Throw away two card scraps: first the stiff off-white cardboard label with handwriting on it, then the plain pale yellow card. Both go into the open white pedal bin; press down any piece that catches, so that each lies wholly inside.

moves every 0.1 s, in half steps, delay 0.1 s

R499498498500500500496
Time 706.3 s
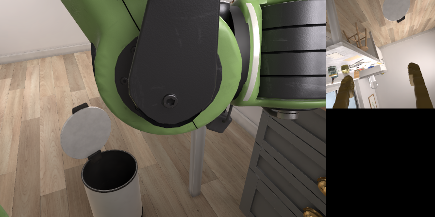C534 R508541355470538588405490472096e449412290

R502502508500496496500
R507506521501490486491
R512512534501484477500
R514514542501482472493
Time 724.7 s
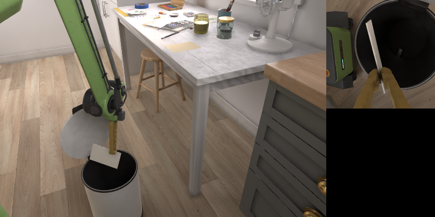C534 R443679439492593465514536592001e433502406

R502540499e503568505
R500550500e503578505
R500550500e503578505
R499544498e503572505
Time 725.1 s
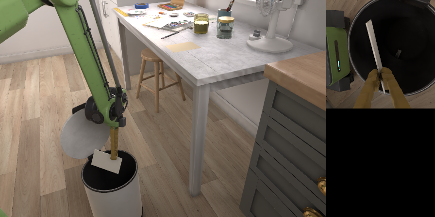C534 R443689439492593465514536592001e433512407

R499542498e502570504
R500542500e502570504
R500534500e504564503
R500516500
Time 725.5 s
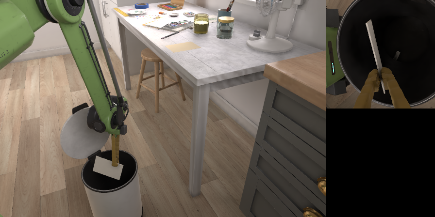C534 R443698439492593465514536592001e433521406

hold
hold
hold
R499500498
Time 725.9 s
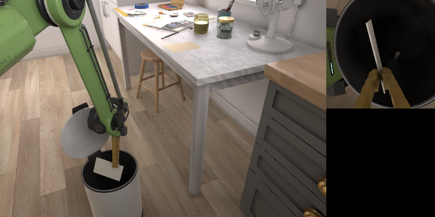C534 R443698439492593465514536592001e433521406

R499500498500500500540
R499500498500500500540
R500498500500500500540
R500498500500500500540
R500498500500500500540
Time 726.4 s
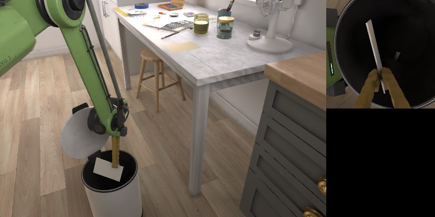C534 R443699439492593465514536592001e433521406

R500498500500500500540
R500498500500500500538
hold
hold
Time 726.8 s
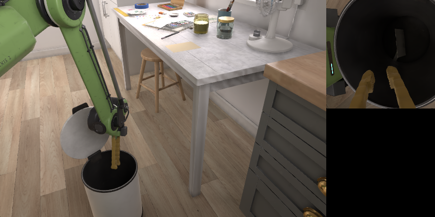C534 R443699439492593465514536592032e433522406

hold
R499498498500500500506
R504476507503500501500
R509446520506502503504
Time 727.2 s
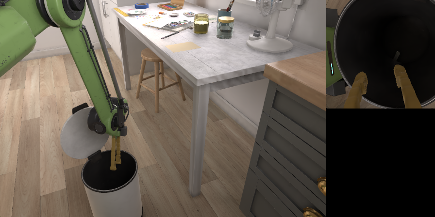C534 R443698439492593465514536592051e433520406

R515418531510504506500
R521406539513506507504
R524402544515508506500
R525402550515510506504
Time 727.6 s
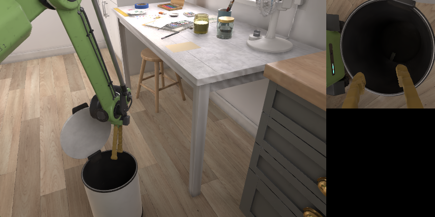C534 R447681447487595472516530594059e436503400

R527404554515510506500
R531406556515510506504
R533408557515510506500
R534410559515512506505
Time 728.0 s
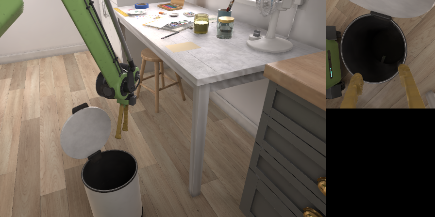C534 R453661458482597482522522595067e438489393

R533410557516512505500
R533410560516512505505
R535412561516512505500
R535412561516514505504
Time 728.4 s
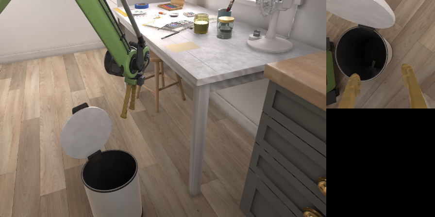C534 R460643471477597494529513595076e440479386

R535412561518514504500
R538412561518514504505
R539414563517516507500
R539414563517516507505
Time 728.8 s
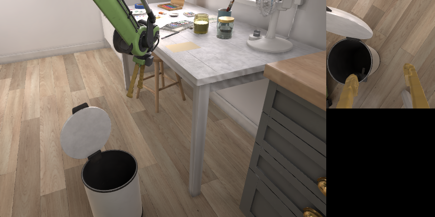C534 R468625484474596507538504592084e442472380

R542414564516518505500
R544416565516518505505
R547420565517520507500
R550424566517522507503
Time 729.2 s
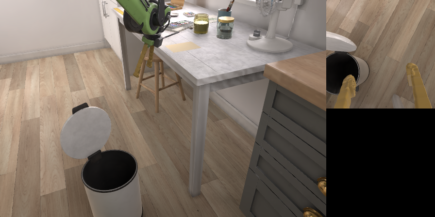C534 R477607498471594520549496587093e444469376

R556432570515524508500
R561440574514526508500
R569452576512528509500
R573460576513530511500
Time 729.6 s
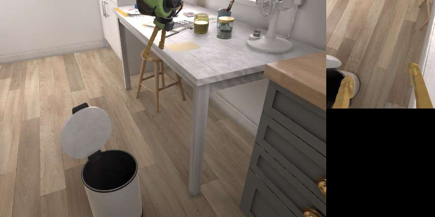C534 R489593513470589534564492576096e449473377

R579470578511532512500
R578476576511534512500
R581482577509536513500
R582486576510536515500
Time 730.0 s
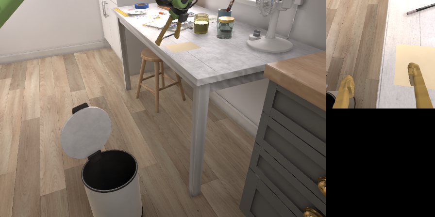C534 R506587529472584546580495559096e457486382

R570508569509530513500
R552534558507524510500
R529552541506516506500
R506556524
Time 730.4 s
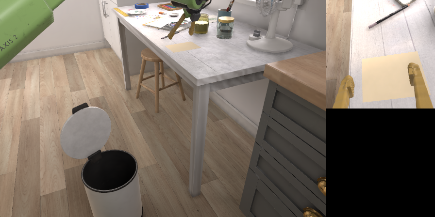C534 R519590543474580554590501543096e463503388

R496538509
R497518504
hold
hold
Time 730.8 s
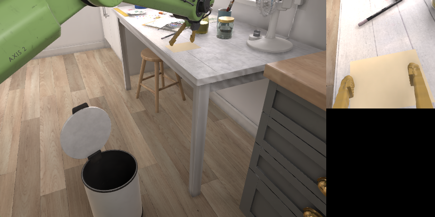C534 R519597545474579556591501541096e463507389

R507494501502502499500
R513492500502504499500
R512494500
hold
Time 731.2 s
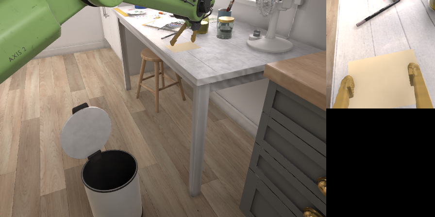C534 R521597545476579557592500540096e464507389

R500498500
hold
hold
R500502500
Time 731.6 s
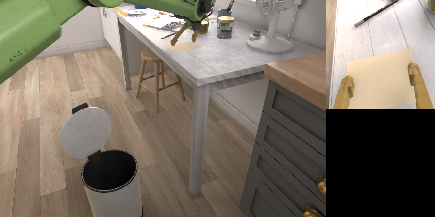C534 R521597545476579557592500539096e464507389

R500506500
R500510500
R500508500
R500508500
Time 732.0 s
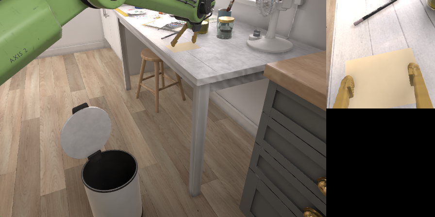C534 R521599545476579557592500539096e464508389

R500508500
R499510498
R499508498
R502508499
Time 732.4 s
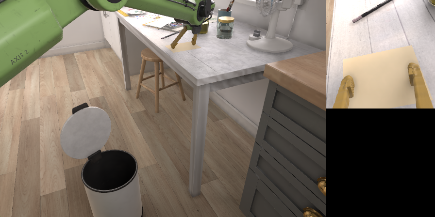C534 R521601545476579557592500539096e464509389

R499498498
hold
R500498500
hold
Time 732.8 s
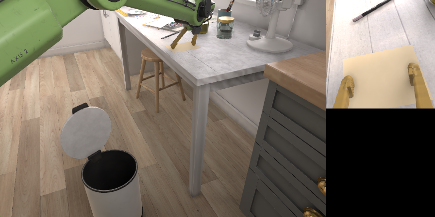C534 R521601545476579557592500539096e464509389

hold
hold
R501504502
R501508502500500500490
R501508502500500500490
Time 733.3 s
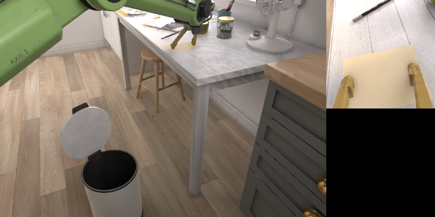C534 R521601545475579557592500539096e464509389

R501506502500500500490
hold
R501506502500500500490
R499508503500500500490
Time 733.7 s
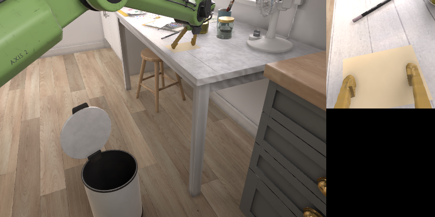C534 R521601545475579557592500539087e464509389

R499508503500500500490
R499508503500500500490
R499510503498500501490
R499510503498500501490
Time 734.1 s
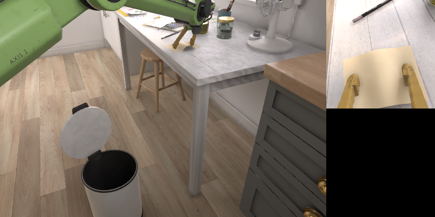C534 R521601545476578557592500539072e464509389

R499510503500500500490
R499510503500500500490
R499512503498500501490
R502512504500500500490
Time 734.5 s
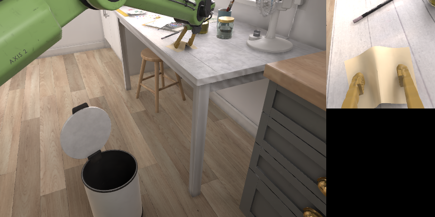C534 R521600545476579557592500539057e464509389

R499512503500500500490
R499512503498500501490
R500514504497500499490
R499514503499500498490
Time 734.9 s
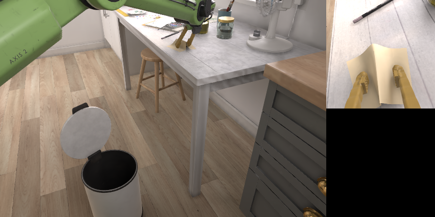C534 R521600545476579557592500539039e464509389

R499514503500500500490
R500514504500500500490
R502514504500500500490
R499514503499500498490
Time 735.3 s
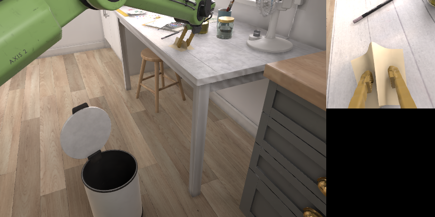C534 R521600545476578557592500539023e464508389

R500514504499500498490
R500514504500500500491
R502514504500500500494
R502514504499500498495
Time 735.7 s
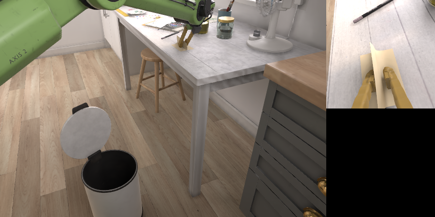C534 R521600545475578557592500539009e464508389

R502504504
R499474503
R493442495498498501500
R470420475496494502500
